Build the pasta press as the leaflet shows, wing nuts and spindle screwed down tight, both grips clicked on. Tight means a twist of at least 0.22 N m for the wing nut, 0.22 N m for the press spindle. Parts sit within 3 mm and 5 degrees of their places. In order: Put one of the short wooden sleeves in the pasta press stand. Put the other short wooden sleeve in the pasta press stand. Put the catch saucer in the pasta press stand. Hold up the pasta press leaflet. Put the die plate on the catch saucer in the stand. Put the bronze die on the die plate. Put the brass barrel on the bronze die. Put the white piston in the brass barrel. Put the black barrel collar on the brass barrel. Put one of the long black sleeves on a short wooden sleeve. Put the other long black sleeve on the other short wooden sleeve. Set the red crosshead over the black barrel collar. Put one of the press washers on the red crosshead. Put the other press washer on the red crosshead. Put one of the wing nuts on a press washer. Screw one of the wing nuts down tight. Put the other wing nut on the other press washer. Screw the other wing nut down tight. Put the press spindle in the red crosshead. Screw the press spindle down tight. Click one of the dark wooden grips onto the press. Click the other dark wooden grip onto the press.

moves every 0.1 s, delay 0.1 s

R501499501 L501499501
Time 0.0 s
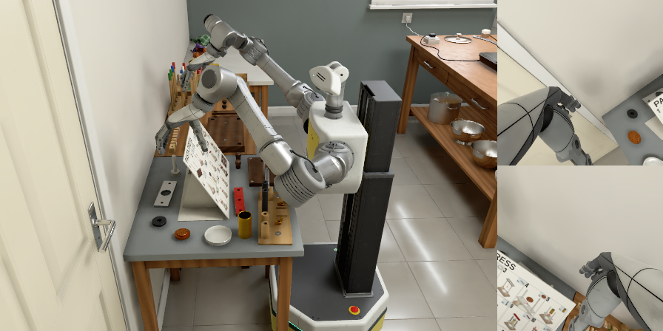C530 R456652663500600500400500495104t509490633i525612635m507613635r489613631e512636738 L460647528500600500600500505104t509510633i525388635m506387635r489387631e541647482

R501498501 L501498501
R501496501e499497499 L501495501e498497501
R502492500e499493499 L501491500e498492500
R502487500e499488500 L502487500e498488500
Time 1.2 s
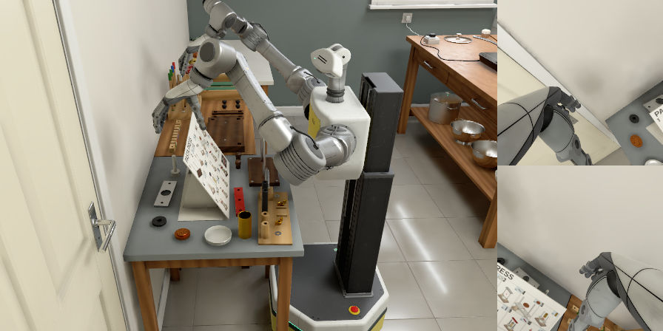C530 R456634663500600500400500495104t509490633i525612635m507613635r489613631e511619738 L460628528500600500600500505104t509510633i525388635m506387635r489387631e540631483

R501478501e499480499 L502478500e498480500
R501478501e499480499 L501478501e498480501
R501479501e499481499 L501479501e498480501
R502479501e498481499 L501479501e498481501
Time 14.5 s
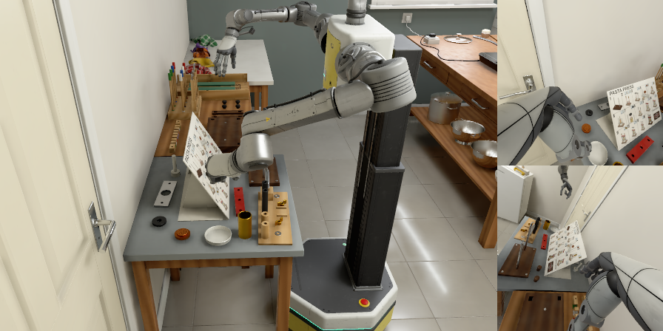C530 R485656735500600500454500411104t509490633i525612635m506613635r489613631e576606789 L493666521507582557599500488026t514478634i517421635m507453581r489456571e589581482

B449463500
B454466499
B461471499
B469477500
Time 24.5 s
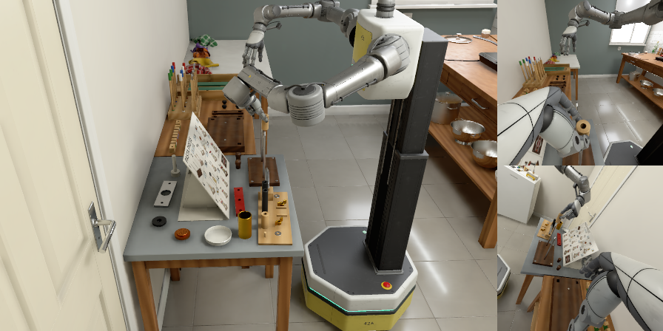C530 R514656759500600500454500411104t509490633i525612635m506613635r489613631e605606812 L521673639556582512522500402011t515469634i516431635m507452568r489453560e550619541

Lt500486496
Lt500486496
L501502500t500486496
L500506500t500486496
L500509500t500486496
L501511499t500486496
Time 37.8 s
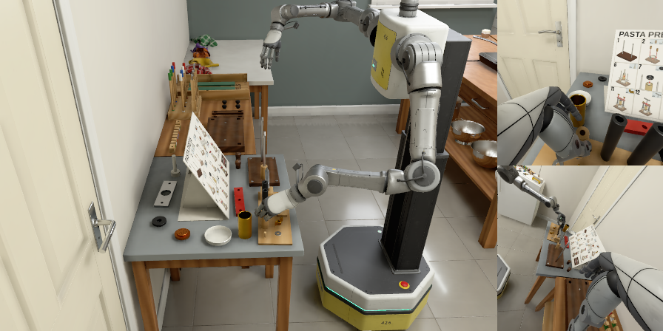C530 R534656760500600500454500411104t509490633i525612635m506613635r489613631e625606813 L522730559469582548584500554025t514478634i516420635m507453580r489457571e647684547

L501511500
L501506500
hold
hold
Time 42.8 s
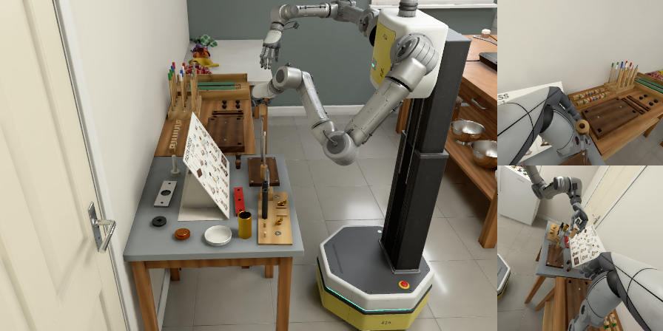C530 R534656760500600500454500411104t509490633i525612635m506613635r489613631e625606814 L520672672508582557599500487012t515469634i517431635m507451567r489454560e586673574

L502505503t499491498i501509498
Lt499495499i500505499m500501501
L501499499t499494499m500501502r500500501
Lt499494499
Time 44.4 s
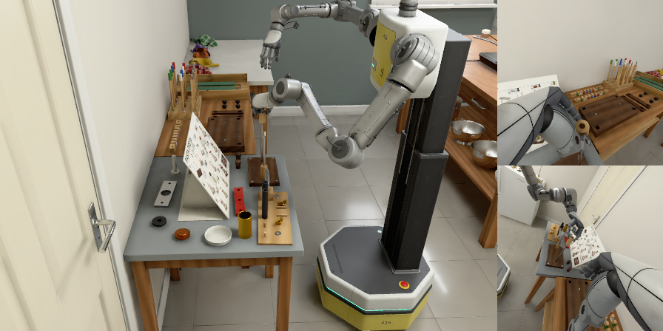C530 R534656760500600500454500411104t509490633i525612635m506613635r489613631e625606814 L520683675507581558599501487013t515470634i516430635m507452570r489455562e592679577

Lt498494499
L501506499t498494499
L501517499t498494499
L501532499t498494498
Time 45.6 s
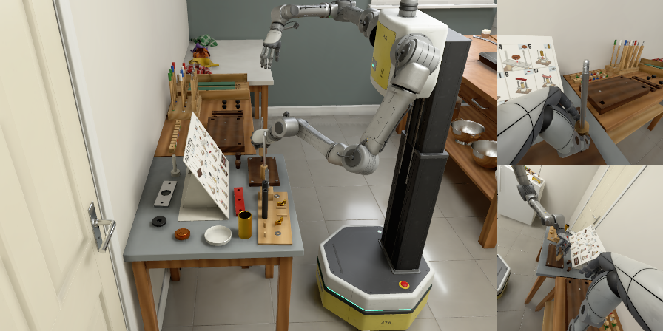C530 R534656760500600500454500411104t509490633i525612635m506613635r489613631e625606813 L520725675507581558599501487012t515469634i517431635m507452569r489454561e606688580

L501517499t498488497i501511497
L501510499t498493498i500506498
L501504499t498494499i500505499m500500501r500500501
Lt498494499
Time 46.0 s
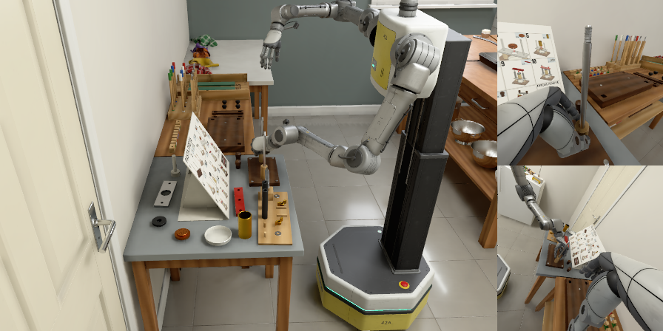C530 R534656760500600500454500411104t509490633i525612635m506613635r489613631e625606813 L520732674507581558599501487012t515469634i517430635m507452568r489454560e608689582

L501499499t498494499m500500502r500501502
Lt498494499
Lt499497499i500503499r500500501
Lt500500499i500501500m500500499r500499499
Lt500501500i500499500
Lt500501500
Lt500501500i500499500
Lt500501500i500498500
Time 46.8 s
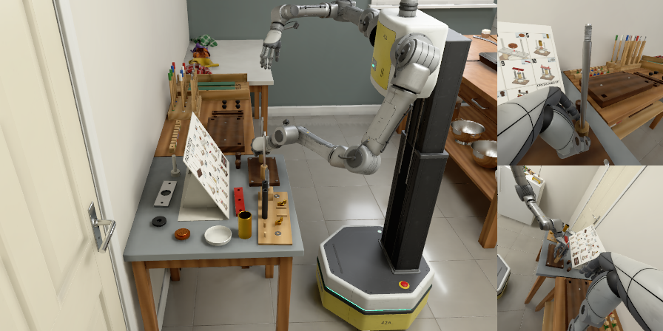C530 R534656760500600500454500411104t509490633i525612635m506613635r489613631e625606813 L520732674507581558599501487015t515472634i517429635m507452569r489453561e608689582

Lt499504500i500495500m500500501
Lt499505500i500494500m500501505r500502505
Li500495500m499500506r500501506
Lm499500507r500501506
Lm500500506r500501505
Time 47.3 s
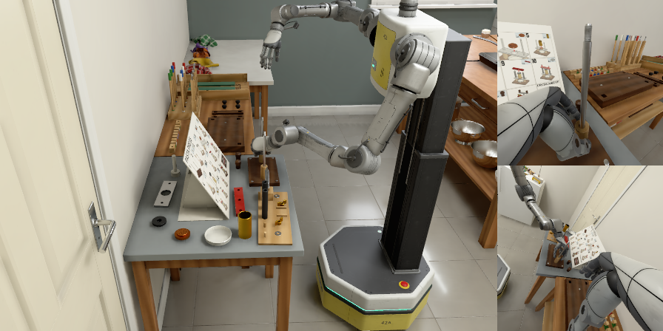C530 R534656760500600500454500411104t509490633i525612635m506613635r489613631e625606813 L520732674507581558599501487022t514476634i517423636m507453573r489455565e608689582

Lm500500502r500502504
L500496495m500500502
L499490487m500500502
L499480482r500500501
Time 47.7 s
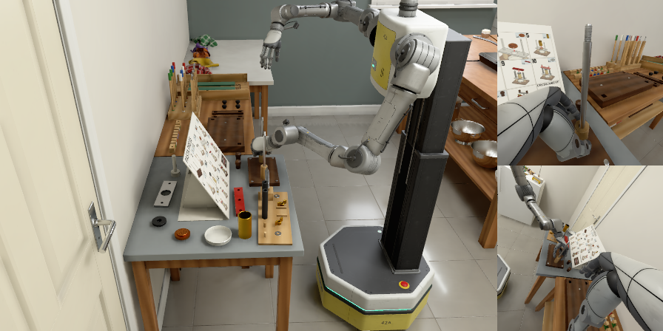C530 R534656760500600500454500411104t509490633i525612635m506613635r489613631e625606813 L520731674507581558599501487024t514477634i517422636m507453577r489457570e608689582

L499471482m500500502
L500463488
L500459494
L501458499e485489491
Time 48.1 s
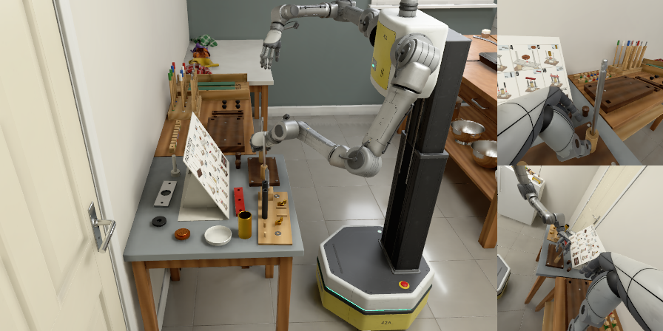C530 R534656759500600500454500411104t509490633i525612635m506613635r489613631e625606813 L519721668506581558599501487023t514477634i517422636m507453580r489457571e607687575

L501458500e483488492
L501463499
L500471499
L501482500
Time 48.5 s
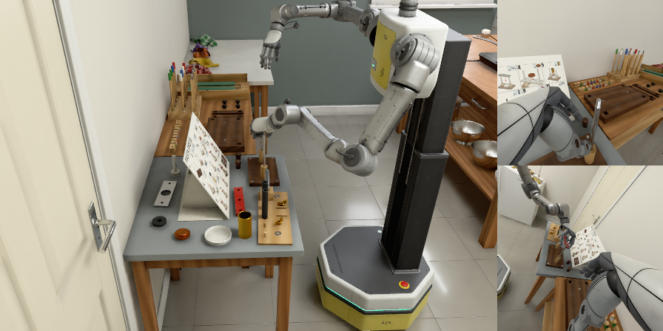C530 R534656760500600500454500411104t509490633i525612635m506613635r489613631e625606813 L519704667506581558599502487023t514477634i517422636m507453580r489457571e601683571

L501491500
hold
hold
hold
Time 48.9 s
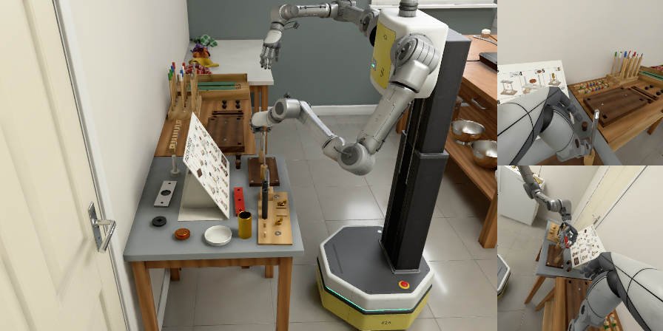C530 R534656760500600500454500411104t509490633i525612635m506613635r489613631e625606813 L519700668506581558599501487023t514477634i517422636m507453580r489457571e600682571

Lt500501500i500498500m500500501
Lt499508502i501490502m499499513
Lt497520502i502481502m498488535
Lt495528500i506473500m497458550
Lt496525497i505477497m500443541
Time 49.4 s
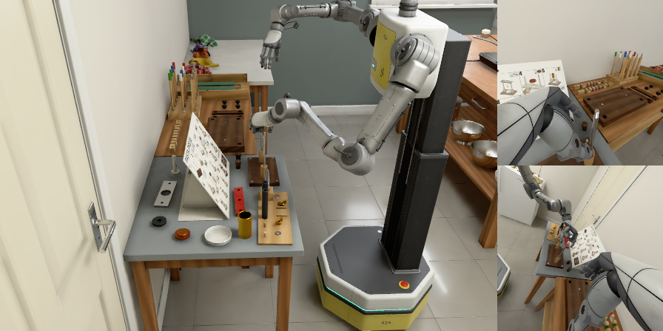C530 R534656760500600500454500411104t509490633i525612635m506613635r489613631e625606813 L519700668507581558599501487046t512490636i518407638m506449605r489457571e600682571

Li507485497m502448520
Lm503470503
hold
hold
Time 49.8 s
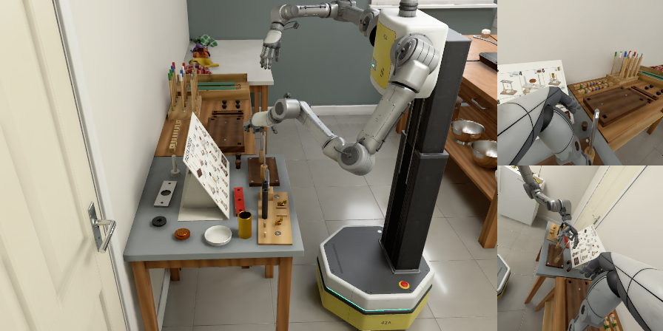C530 R534656760500600500454500411104t509490633i525612635m506613635r489613631e625606813 L519700668507581558599501487104t509510633i525390636m507390635r489457571e600682571

B501502498
B505509494
B511519487
B518529479
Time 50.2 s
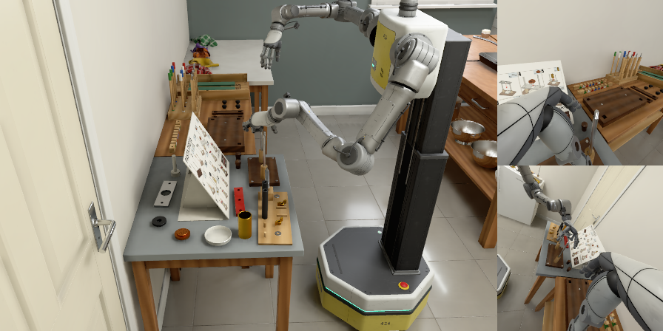C530 R535656760500600499453499412104t509490633i525612635m506613635r489613631e626606812 L519700668507582557599501486104t509510633i526389635m507388635r489457571e598682570

B524537472
B529545467
B532551463
B535555460
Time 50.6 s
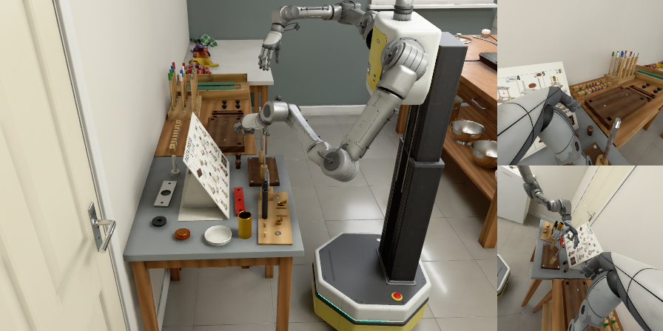C530 R533656753500600500446500416104t509490633i525612635m506613635r489613631e628606800 L509700662512581557598501478104t509510633i526389635m507388635r489457571e583682560

B537557458
B538558457
B538557457
B536554459
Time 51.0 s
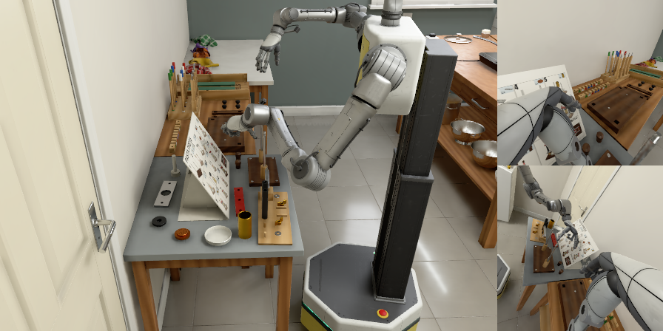C530 R531656744500600500436500423104t509490633i525612635m506613635r489613631e631606780 L496700657519581555594501466104t509510633i526389635m507388635r489457571e557682547

B532550463
L502499500 B528544468
B523537473
B517528479
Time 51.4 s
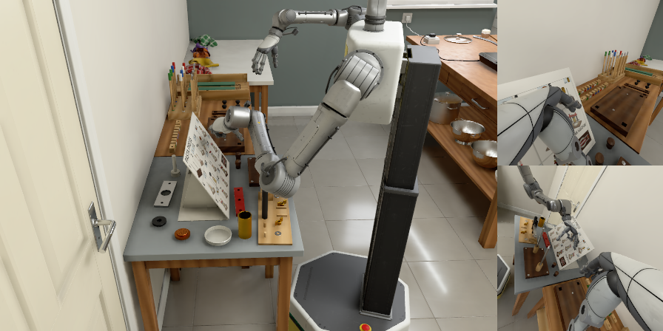C530 R527656737500600500428500430104t509490633i525612635m506613635r489613631e631606762 L484700654524581553590501457104t509510633i526389635m507388635r489457571e533682539

B511518486
B505508494
hold
hold
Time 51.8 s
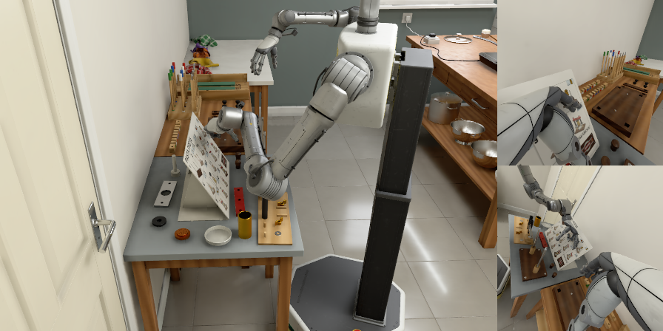C530 R526656735500600500426500433104t509490633i525612635m506613635r489613631e631606754 L480700653526581552589501453104t509510633i526389635m507388635r489457571e523682536

hold
hold
hold
hold
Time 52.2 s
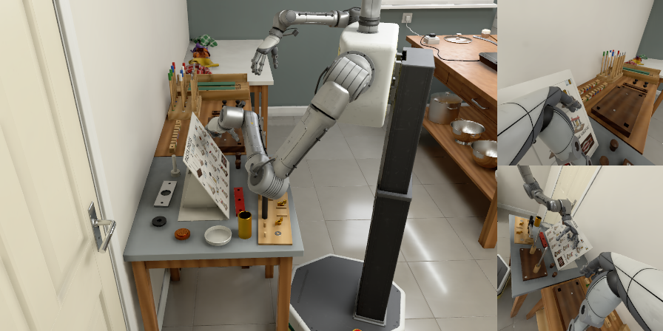C530 R527656735500600500426500433104t509490633i525612635m506613635r489613631e631606754 L481700654526581552589501454104t509510633i526389635m507388635r489457571e523682536

hold
hold
L505499487
L508499474
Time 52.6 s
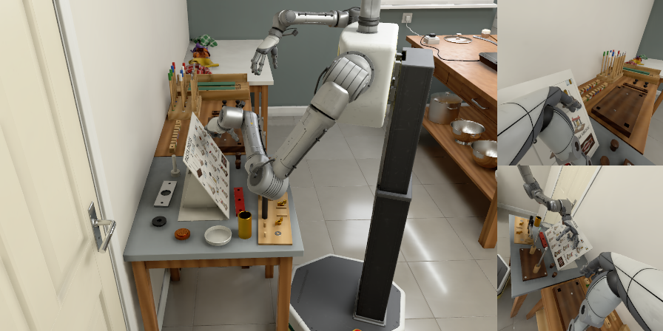C530 R527656735500600500426500433104t509490633i525612635m506613635r489613631e631606754 L481700654526581552589501454104t509510633i526389635m507388635r489457571e523682536

L512499459
L516499450
L518500445
L518500444
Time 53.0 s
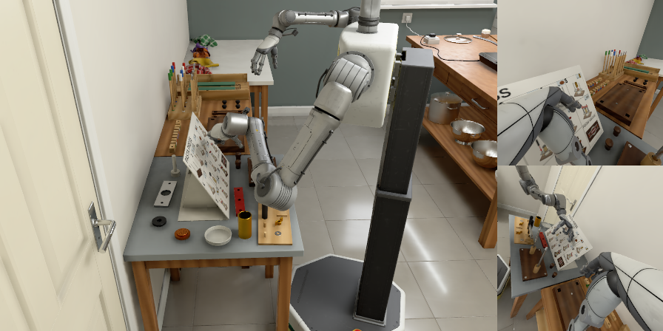C530 R526656735500600500426500433104t509490633i525612635m506613635r489613631e630606754 L486700637526581552589502454104t509510633i526389635m507388635r489457571e528682522

L517500444
L515499443e521481445
L512500442e520474444
L508499442499500500500
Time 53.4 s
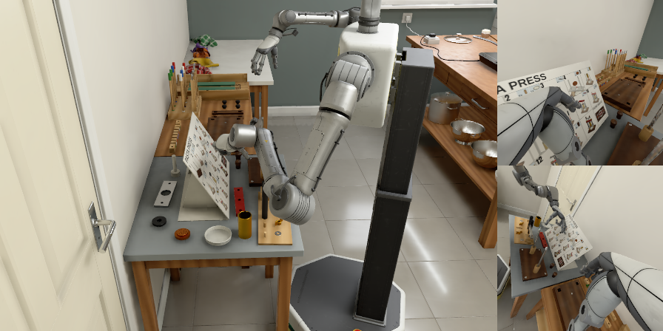C530 R527656735500600500426500433104t509490633i525612635m506613635r489613631e630606754 L493700614526581552589502454104t509510633i526389635m507388635r489457571e539678499

L503499442496498501500
L499499443493496503500
L494499444490494504500
L489499445488493505500
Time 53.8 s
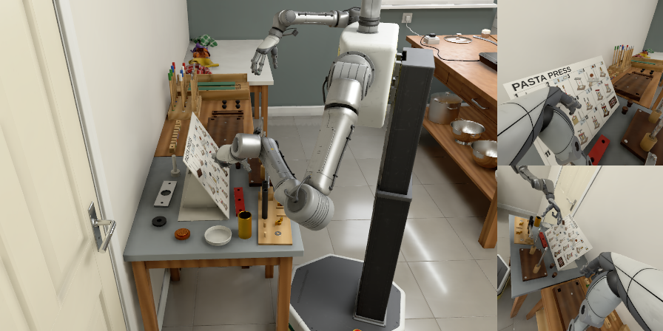C530 R527656735500600500426500433104t509490633i525612635m506613635r489613631e630606754 L493700590521585548590501457104t509510633i526389635m507388635r489457571e548666479

L485499445487492505500
L483499446487492505500
L483501446486492504500
L483505448486492504500
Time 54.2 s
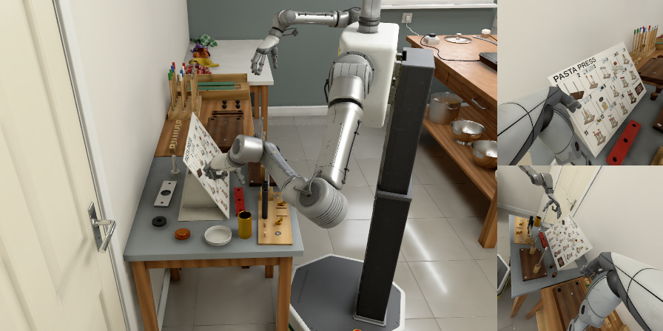C530 R527656735500600500426500433104t509490633i525612635m506613635r489613631e630606754 L487700567511594533594501467104t509510633i526389635m507388635r489457571e553655468

R501499499 L484517453485491504500e506491493
L487531462485492504500
L492545476486492503500
L497554489487492503500
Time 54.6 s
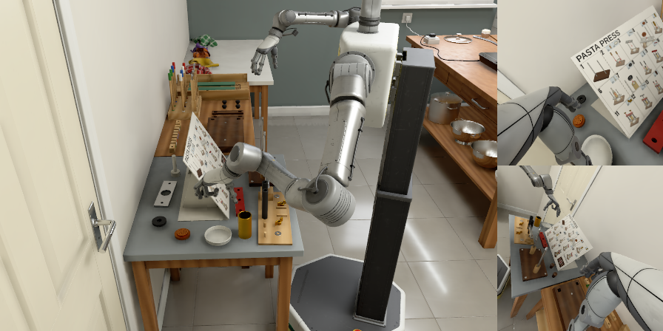C530 R527656735500600500426500433104t509490633i525612635m506613635r489613631e630606754 L480709549503599515598500478104t509510633i526389635m507388635r489457571e557650464

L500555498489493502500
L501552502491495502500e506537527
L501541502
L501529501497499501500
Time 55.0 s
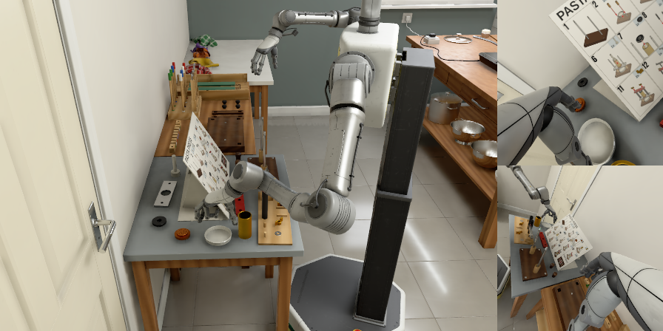C530 R526656735500600500426500433104t509490633i525612635m506613635r489613631e630606754 L480731547500600501599500486104t509510633i526389635m507388635r489457571e560665474

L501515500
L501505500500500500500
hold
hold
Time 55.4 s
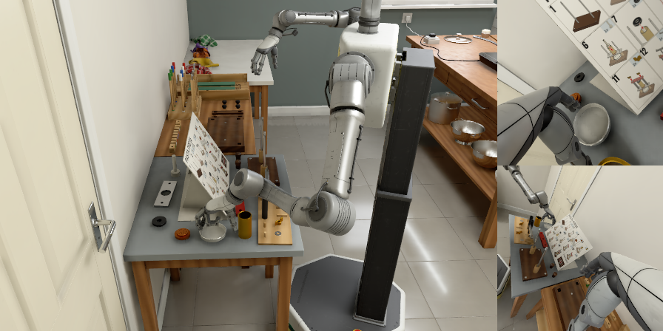C530 R527656735500600500426500433104t509490633i525612635m506613635r489613631e630606754 L480736547500600500599500487104t509510633i526389635m507388635r489457571e562670478

hold
L497498502500504500500
L493496506500509500500
L490495509500514500500
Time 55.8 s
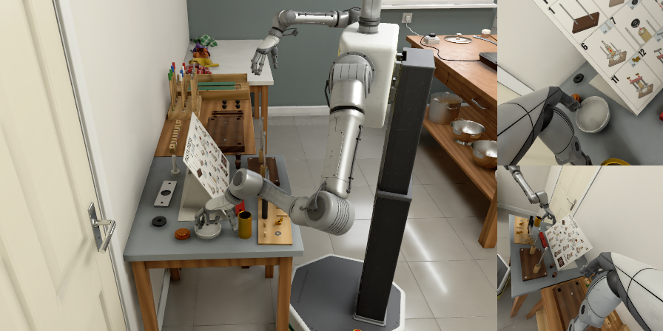C530 R527656735500600500426500433104t509490633i525612635m506613635r489613631e630606754 L479736548500600500599500483104t509510633i526389635m507388635r489457571e561669477

L488494510500517500500
L487494511501518500500
L487495511501517500500
L490502510501511500500
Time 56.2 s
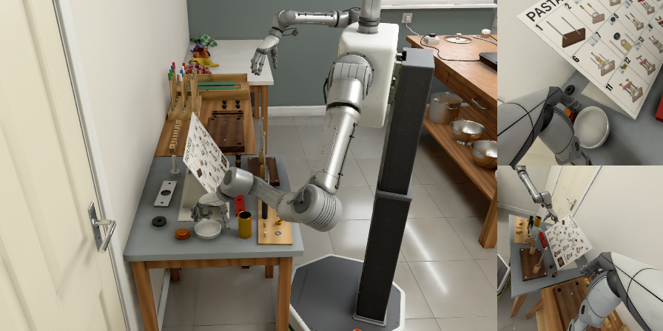C530 R526656735500600500426500433104t509490633i525612635m506613635r489613631e630607754 L474734553500600500592500460104t509510633i526389635m507388635r489457571e552663475

L492507507
L497507504500501500500
L499502501
hold
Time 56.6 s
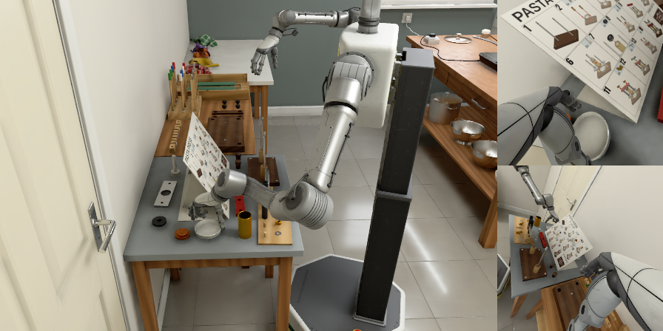C530 R526656735500600500426500433104t509490633i525612635m506613635r489613631e630606754 L471736555500600500589499454104t509510633i526389635m507388635r489457571e546663477

hold
L499509501
L497519502501500501500
L497521502
L500517500
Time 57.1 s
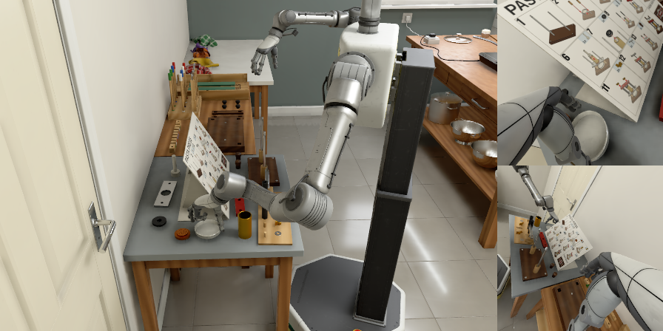C530 R527656735500600500426500433104t509490633i525612635m506613635r489613631e630606754 L470740556500600500589500454104t509510633i526389635m507388635r489457571e547665479

L501509500
hold
hold
Lt501495501i499500500m500503501
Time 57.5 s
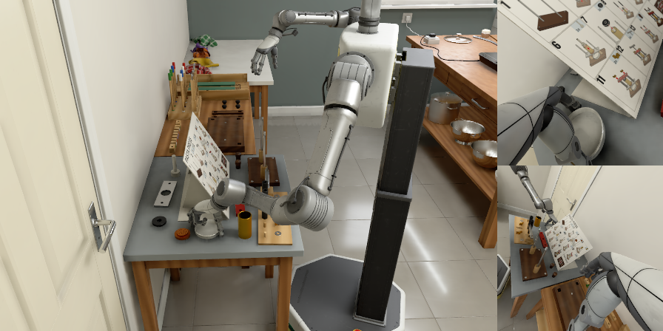C530 R527656735500600500426500433104t509490633i525612635m506613635r489613631e630606754 L470745556499600500589501454104t509510633i526389635m507388635r489457571e548668481

Lt501492501i500503500m500506500
Li500503500
Lt501495500m500505500
Lt500501500i500494498m500505500
Lm500506500
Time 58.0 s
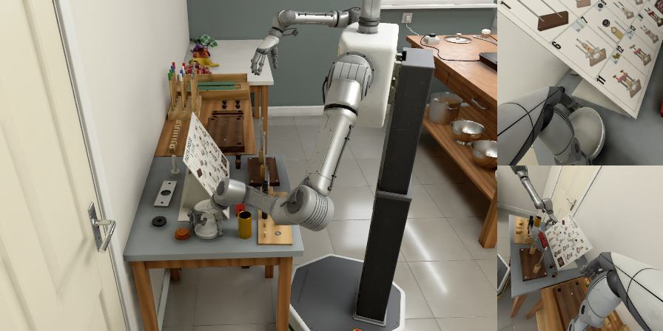C530 R526656735500600500426500433104t509490633i525612635m506613635r489613631e630606754 L470745556499600500589501454094t510504634i525394637m507394635r489457571e548668481

Lm500505500
Lt500495501i500496499m500501500
Lt501488501i500499500m500502500r500500498
Lt501483502i500503501m500505500r500500497
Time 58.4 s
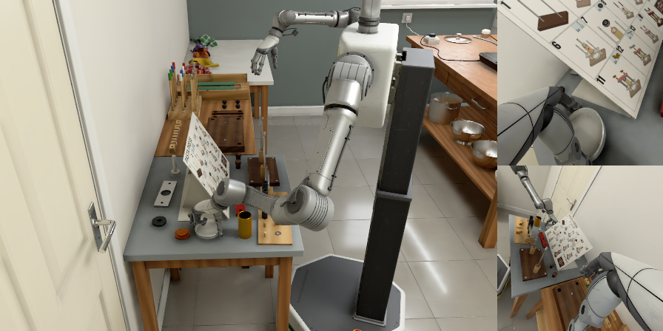C530 R526656735500600500426500433104t509490633i525612635m506613635r489613631e630606754 L470745556499600500589501454095t509506634i525392636m507398635r489457571e548668481

Lt500484501i500505501m500508500r500500497
L500493499t500488501i500505501m500511500r500500497e494494497
L501486499t499488501m500512500r500500497
L501475499t499488501i500502501r500500497
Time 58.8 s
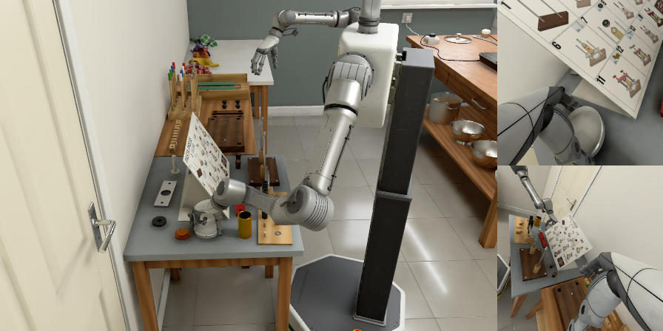C530 R526656735500600500426500433104t509490633i525612635m506613635r489613631e630606754 L470744556499600500589501454089t510499634i525393636m507395635r489457568e547667480

L501466500500499499500t499488501r500500497
L500454499t499488501r500499497
L501446499500498500500t499488501r500499497
L501441499500497500500t499488501r500499497
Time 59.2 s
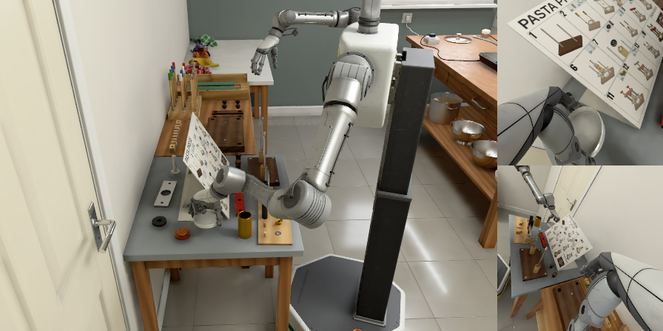C530 R526656735500600500426500433104t509490633i525612635m506613635r489613631e630606754 L470731556500600500589500455089t510500634i525393637m507396635r489456564e544660476

L501440501500497500500t499487501r500499498
L502441506500498500500t499487501e482471491
L505443512500498500500t499487501r500498499e479476497
L510450524500497500500t499487501e476490508
